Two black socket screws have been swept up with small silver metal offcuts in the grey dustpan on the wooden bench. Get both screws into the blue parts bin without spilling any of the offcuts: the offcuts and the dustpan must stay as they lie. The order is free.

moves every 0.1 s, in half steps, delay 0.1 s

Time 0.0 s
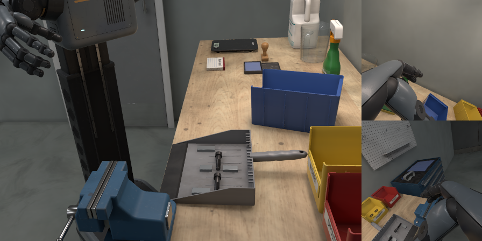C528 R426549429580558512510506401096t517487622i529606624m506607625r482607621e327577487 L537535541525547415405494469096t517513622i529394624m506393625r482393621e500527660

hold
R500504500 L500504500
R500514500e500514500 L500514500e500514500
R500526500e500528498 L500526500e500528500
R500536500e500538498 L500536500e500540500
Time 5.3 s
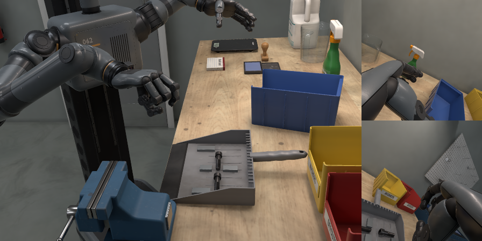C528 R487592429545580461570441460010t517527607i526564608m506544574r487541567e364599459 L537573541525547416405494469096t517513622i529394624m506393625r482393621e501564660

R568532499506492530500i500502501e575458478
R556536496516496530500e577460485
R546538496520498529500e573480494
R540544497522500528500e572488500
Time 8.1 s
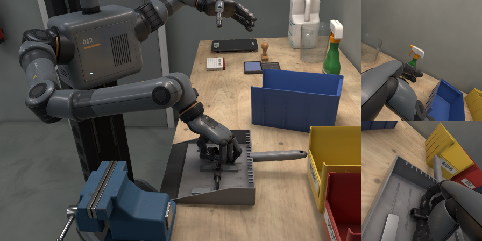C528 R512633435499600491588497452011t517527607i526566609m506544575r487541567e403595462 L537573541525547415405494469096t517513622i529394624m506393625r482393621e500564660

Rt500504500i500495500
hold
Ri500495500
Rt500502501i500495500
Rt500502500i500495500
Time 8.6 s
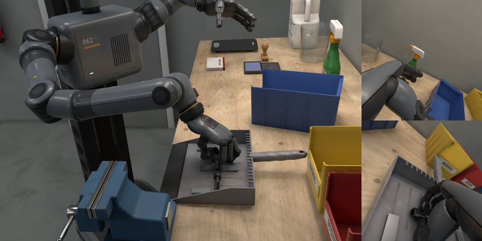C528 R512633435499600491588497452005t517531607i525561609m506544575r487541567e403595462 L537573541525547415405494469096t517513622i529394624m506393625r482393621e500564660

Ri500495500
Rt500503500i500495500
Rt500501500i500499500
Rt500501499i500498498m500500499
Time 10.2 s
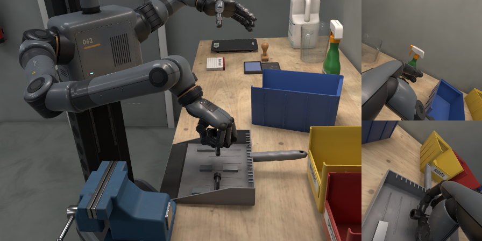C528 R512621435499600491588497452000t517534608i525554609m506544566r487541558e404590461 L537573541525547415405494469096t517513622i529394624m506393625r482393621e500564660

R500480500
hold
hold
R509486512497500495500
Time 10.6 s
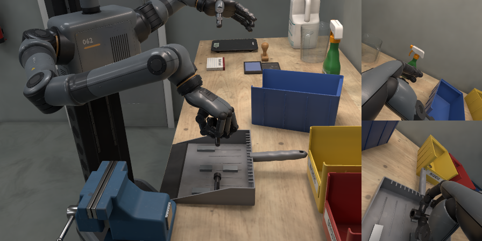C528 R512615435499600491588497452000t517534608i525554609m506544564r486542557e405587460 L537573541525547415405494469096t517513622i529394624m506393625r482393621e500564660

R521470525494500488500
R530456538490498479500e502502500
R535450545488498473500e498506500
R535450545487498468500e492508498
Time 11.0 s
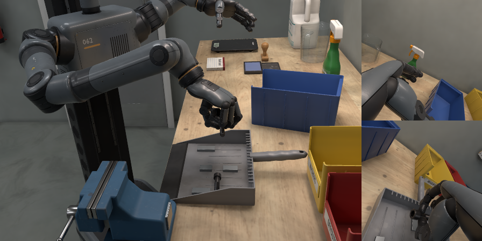C528 R516610440508599487587487453000t517534608i525554609m506544564r486542557e405587460 L537573541525547415405494469096t517513622i529394624m506393625r482393621e500564660

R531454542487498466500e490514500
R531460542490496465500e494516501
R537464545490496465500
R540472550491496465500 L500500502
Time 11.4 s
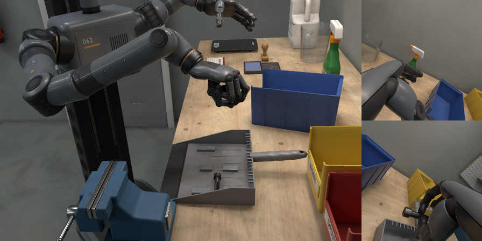C528 R524599449533592479582461457000t517534607i525554609m506544564r486542557e404589460 L537573541525547415405494469096t517513622i529394624m506393625r482393621e500564660

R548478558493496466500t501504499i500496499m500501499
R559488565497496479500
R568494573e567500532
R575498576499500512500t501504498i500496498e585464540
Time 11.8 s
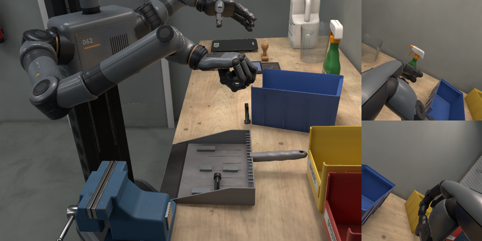C528 R538594464553581476572442461000t518538606i524549607m506545563r486542557e413592465 L537573541525547416405494469096t517513622i529394624m506393625r482393621e500565660

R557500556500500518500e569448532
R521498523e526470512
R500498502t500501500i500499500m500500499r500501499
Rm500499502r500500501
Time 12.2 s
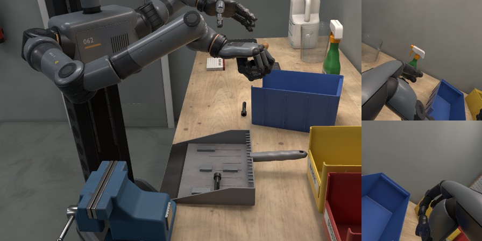C528 R547594474546586476576448461000t517539606i524549607m506545563r486542557e422585469 L538573542525547415405494469096t517513622i529394623m506393625r482393621e500565660

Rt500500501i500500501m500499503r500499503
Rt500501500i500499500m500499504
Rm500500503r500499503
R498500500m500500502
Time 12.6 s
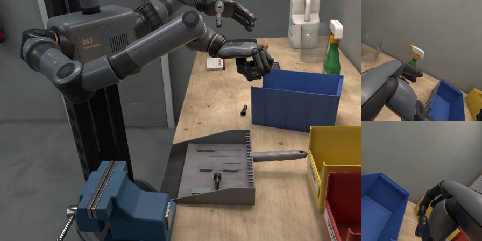C528 R547594474546585476576448461000t517538607i524550608m506544566r487542559e422585469 L537573541525547415405494469096t517513622i529394623m506393625r482393621e500565660

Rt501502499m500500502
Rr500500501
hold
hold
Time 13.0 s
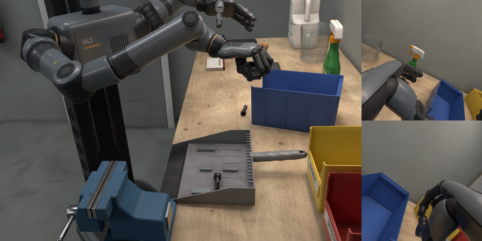C528 R546594473546585476576448461000t517538607i524550608m506544568r487541561e421586469 L537573541525547415405494469096t517513622i529394624m506393625r482393621e500565660

Rt500494507i501507508m500500501r500499501
Rt498476516i503532518m500500504r500499504
Rt498456515i504547516m500500506r500499505
Rt500459508i504546506r500500505
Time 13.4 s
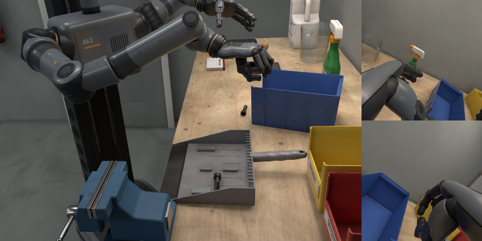C528 R546594473546585476576448461014t516525619i525568623m506544571r487540563e421586469 L537573541525547415405494469096t517513622i529394623m506393625r482393621e500565660

Rt502475501
Rt502487497i501512497r500500501
hold
hold
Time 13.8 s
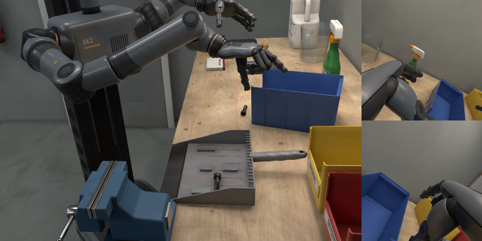C528 R547594474546585476576448461066t517491623i529604624m506544575r487540567e421586469 L537573541525547415405494469096t517513622i529394623m506393625r482393621e500565660

hold
Rt500499500
R498498502
R490494510502500502500 L507496506
R481486520503502505500 L515492514e492518508
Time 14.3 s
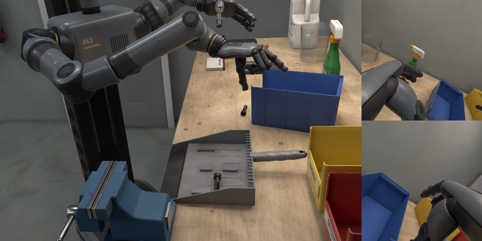C528 R546594474546585476576448461071t517487622i529606623m506544575r487540567e421585469 L537573541525547415405494469096t517513622i529394623m506393625r482393621e500565660

R466480540507502514500 L528486523e491534512
R455480562512504521500 L540482532e491546510
R455494572517506526500 L549480538e494556509
R462512576518506531500 L550478540e495556505
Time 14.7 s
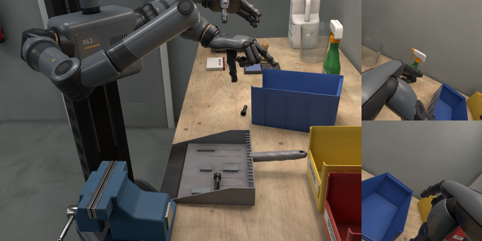C528 R539590482538591480580458457071t517487622i529606623m506544575r487540567e421582469 L543570546525547416405494469096t517513622i529394623m506393625r482393621e498571663

R466524576517504533500 L551480538e500556498
R471532573517504533500 L545482535e506552493
R478548563518506531500 L533484526e503530495
R485566548516506528500e522510521 L523490517
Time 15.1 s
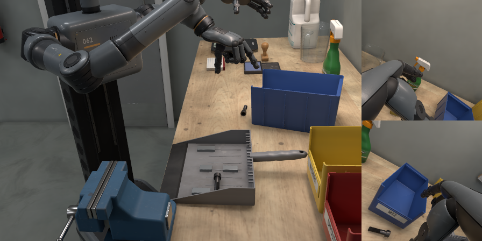C528 R530595499515598492585482451071t517487622i529606623m506544575r487540567e427580473 L554566554525547415405494469096t517513622i529394623m506393625r482393621e498584663

R491574529514504522500e513504513 L510494509
R497574514509502516500e505500505 L502498500
R501572506506500510500e500500500
R501564504e495512497
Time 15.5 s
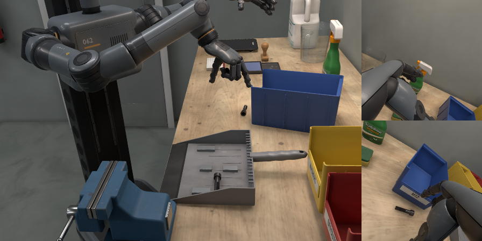C528 R528611507498600501585502447071t517487622i529606623m506544575r487540567e431581477 L557564556525547415405494469096t517513622i529394623m506393625r482393621e498585663

R500554502e496522499
R498546502
R498538500
R500530500
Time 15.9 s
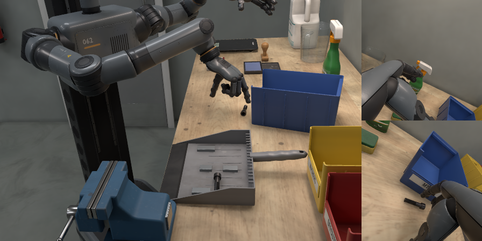C528 R528623507497600502585504447071t517487622i529606623m506544575r487540567e430585476 L557564556525547415405494469096t517513622i529394623m506393625r482393621e498585663

R500522500
R500514500
R491506502
R485502503
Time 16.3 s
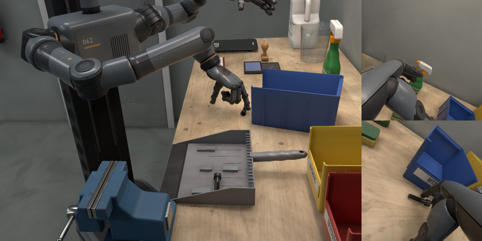C528 R528629507497600502585504447071t517487622i529606623m506544575r487540567e429587476 L557564556525547415405494469096t517513622i529394623m506393625r482393621e498585663

R481500502
R481500502
R481500504
R481500504
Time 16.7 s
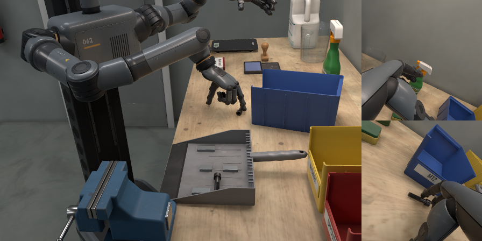C528 R524629508497600502585504447071t517487622i529606623m506544575r487540567e427587474 L557564556525547415405494469096t517513622i529394623m506393625r482393621e498585663

R481500502
R481500502
R483498504
R483498502
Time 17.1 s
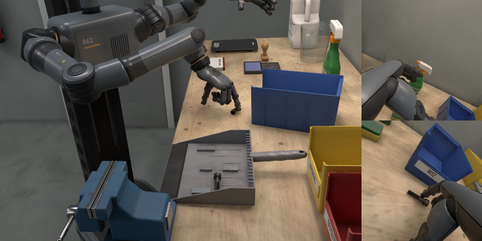C528 R520629508497600502585504447071t517487622i529606623m506544575r487540567e425588472 L557564556525547415405494469096t517513622i529394623m506393625r482393621e498585663

R481500504e489508493
R481500504
R490494500
R496486499t499509502i499493502
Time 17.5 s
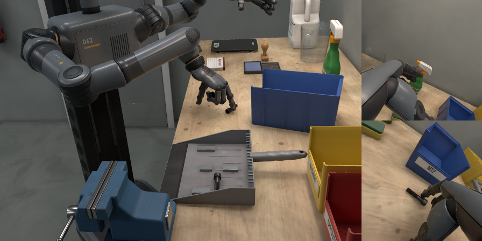C528 R515629509497600502585504447071t517487622i529606623m506544575r487540567e422588470 L557564556525547415405494469096t517513622i529394623m506393625r482393621e498585663

R498474500t500514502i499487502
R500464498500502500500t500517498i499484499
R508460483498506498500t500513494i499488497
R520462468497510497500t500511488i499490491
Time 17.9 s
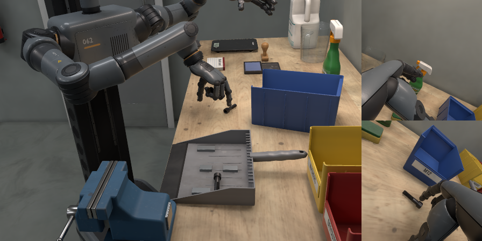C528 R516622508497600502584503446048t517503623i528591624m506544575r487540567e423585470 L557564556525547415405494469096t517513622i529394623m506393625r482393621e498585663

R525470461498512498500t500512486i499489485
R525478461498510498500t500511490i499489488
R519486470498506498500t500511495i499490493e505494503
R513492480498504498500t500509498i499490498e503502503
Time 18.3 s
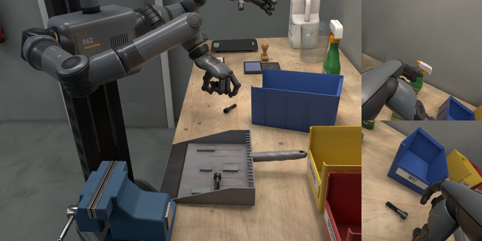C528 R521616500499600501580501440027t517517608i527577610m506544575r487540567e424581471 L557564556525547415405494469096t517513622i529394623m506393625r482393621e498585663

R506496491t500505499i499494499
Ri499494500
Ri500496500
hold
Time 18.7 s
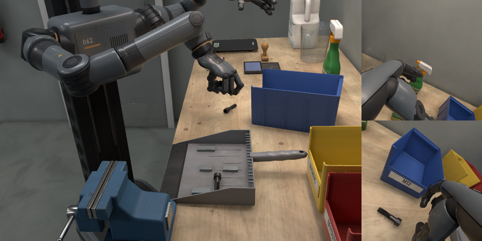C528 R522615498500600500579500439016t517524607i526568609m506544575r487540567e425582471 L557564556525547415405494469096t517513622i529394623m506393625r482393621e498585663

Rt500502501
R500502500t500499500
R503506505500502500500t500502500i500497499m500500499r500500499
R508514512500508500500i500500499m500500501r500499500
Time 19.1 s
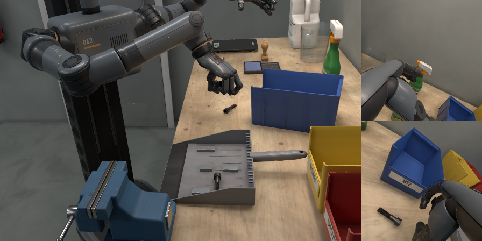C528 R522616498500600500579500439014t517524608i526566609m506544575r487540567e424582471 L557564556525547415405494469096t517513622i529394623m506393625r482393621e498585663

R508518518500516500500t500502499i500498499m500500499r500500499
R510520521500522500500t500502500i500502501m500500501r500500501
R510520519500526500500i500501501
R509518516498526500500
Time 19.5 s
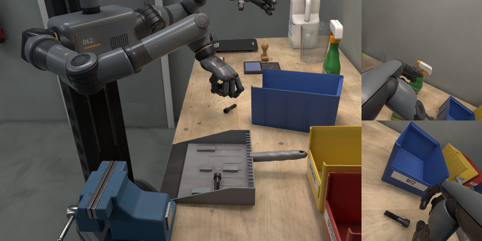C528 R525621503500600501568501427011t517527607i526565609m506544575r487540567e430582476 L557564556525547415405494469096t517513622i529394623m506393625r482393621e498585663

R507516514498524500500e525482524
R507516514500522500500e522474521
R507520514500520500500e520480521
R506522512500518500500e518490520
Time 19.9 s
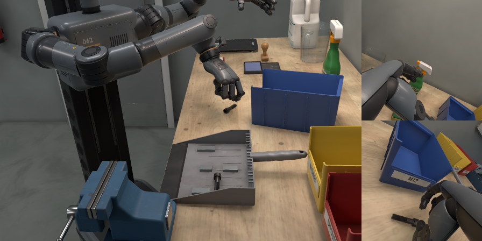C528 R526624506500600500556500417011t517527608i526565609m506544575r487540567e434579480 L557564556525547415405494469096t517513622i529394623m506393625r482393621e498585663

R505528507500512500500
R503532505
R502530502
R500524500
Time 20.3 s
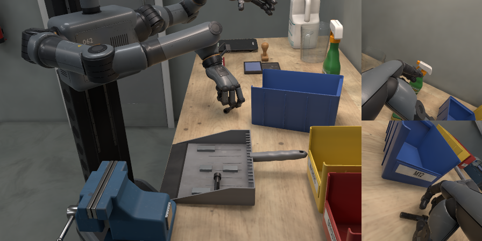C528 R527631507500600500550500413011t517527608i526565609m506544575r487540567e437579484 L557564556525547415405494469096t517513622i529394623m506393625r482393621e498585663

R498518500
R500510500
R500504500
hold
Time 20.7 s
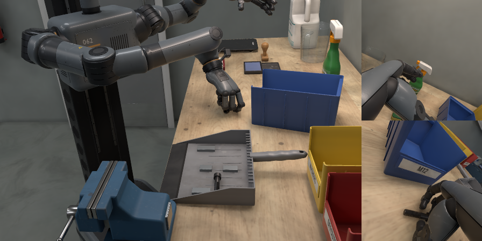C528 R527634507500600500550500413011t517527608i526565609m506544575r487540567e437581484 L557564556525547415405494469096t517513622i529394623m506393625r482393621e498585663

hold
Rt500502500i500498500
Rt500505500i500495500
hold
Ri500495500
Ri500495500
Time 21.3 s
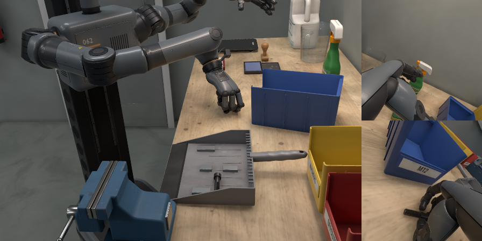C528 R527634507500600500550500413005t517531608i525561609m506544575r487540567e437581484 L557564556525547415405494469096t517513622i529394623m506393625r482393621e498585663

Rt500501500i500495500
Rt500501500i500495500
Rt500503500i500495500
Rt500504500i500497500
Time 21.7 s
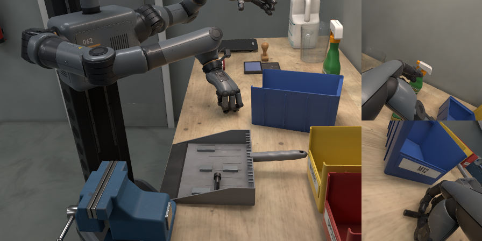C528 R527634507500600500550500413001t517532608i525556609m506544575r487540567e437581484 L557564556525547415405494469096t517513622i529394623m506393625r482393621e498585663

Rt500501499i500499499m500500499r500500499
Rt501503498i500497497m500500498r500500498
Rt501505497i500495496m500500497r500500497
Rm500500497r500500497
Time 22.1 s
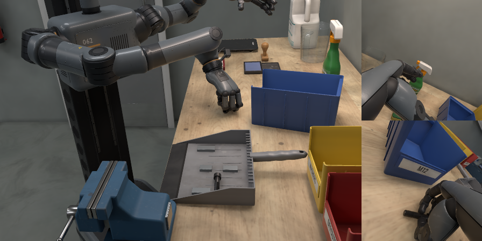C528 R527634507500600500550500413000t517533608i525555609m506544574r487540566e437581484 L557564556525547415405494469096t517513622i529394623m506393625r482393621e498585663

R500492500t501506498i500494497m500500497r500500497
R500484500m500500497r500500497
R500474500m500500497r500500497
R500464500m500500497r500500497
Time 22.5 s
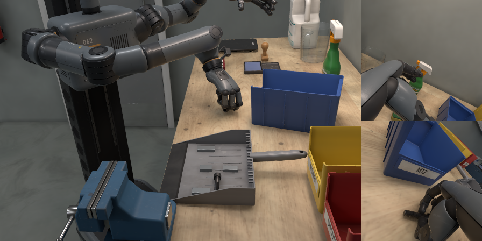C528 R527632507500600500550500413000t517534607i525554609m506544571r487540563e437580484 L557564556525547415405494469096t517513622i529394623m506393625r482393621e498585663

R500452500m500500497r500500497
R498444500
R498448500m500500497r500501498
R500456500e502464502
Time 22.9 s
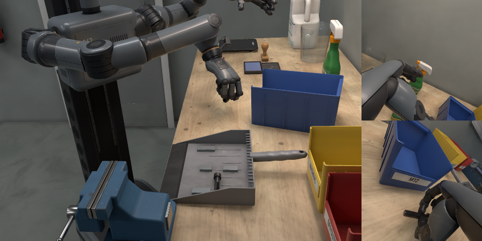C528 R527622507500600500550500413000t517534607i525554609m506544567r487540559e437575484 L557564556525547415405494469096t517513622i529394623m506393625r482393621e498585663

R500472500e500468502
Rm500501498r500501499
hold
hold
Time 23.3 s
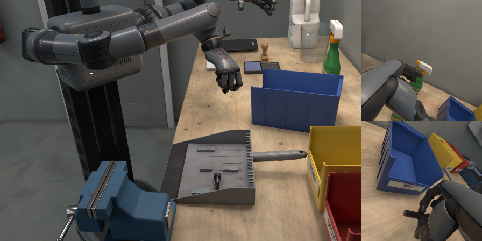C528 R527616507500600500550500413000t517534607i525554609m506545564r487542558e437570484 L557564556525547415405494469096t517513622i529394623m506393625r482393621e498585663

R511482496499498494500
R522466493499496487500
R529456490496490483500
R533452489491482475500
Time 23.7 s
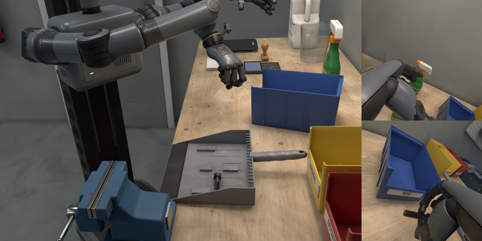C528 R532610506508600499553495415000t517534607i525554609m506545564r487542557e436567484 L557564556525547415405494469096t517513622i529394623m506393625r482393621e498585663

R533454491490478473500
R533460491487478475500
R535466491485476476500
R537472490484474480500
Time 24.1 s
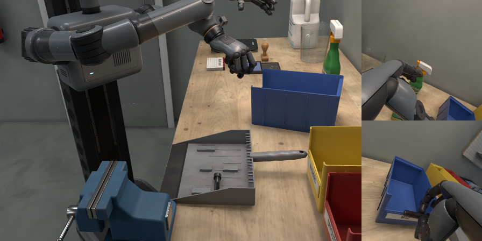C528 R540601504528596492564476427000t517534607i525554609m506545564r487542557e433565480 L557564556525547415405494469096t517513622i529394623m506393625r482393621e498585663

R541480489483472486500
R548486486482470490500
R553492485483470494500
R557496484484468500500
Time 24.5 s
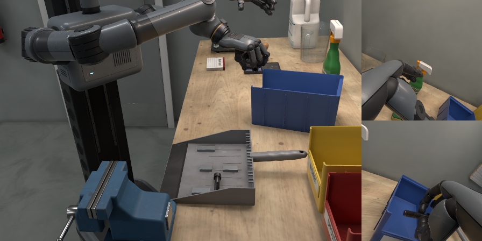C528 R551597501537592487576462447000t517534607i525554609m506545564r487542557e433565480 L557564556525547415405494469096t517513622i529394623m506393625r482393621e498585663

R561502483486468507500
R564510482491468510500
R559530483497468514500
R553556483500472516500
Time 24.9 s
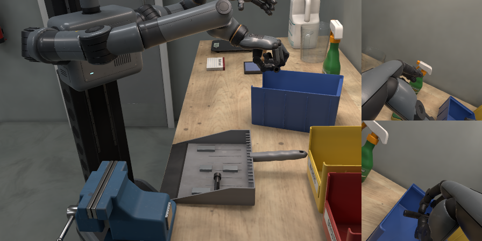C528 R563599498534593488587464468000t517534607i525554609m506545564r487542557e438567486 L557564556525547415405494469096t517513622i529394623m506393625r482393621e498585663

R536576488500480510500e534536551
R515588495500490502500e513530523
R505584497e506526512 Le500500500
R500574498e506520510
